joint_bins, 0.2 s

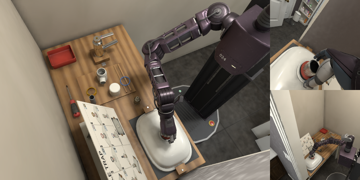R joints 57 24 -63 98 64 -65 -4, 491 50 134, 1 2 -100, 39 92 3, 70, tips 13 -2 104, 20 80 106, 5 81 106, -8 34 54, -18 33 48. Torso joints 698. Camera 791 102 1021, -32 -31 -90, -77 63 6

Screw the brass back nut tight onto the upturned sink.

132 142 137 140 125 120 148 228 128 128 128 128 128 128 128 128 128 128 128 128 128 128 128 128
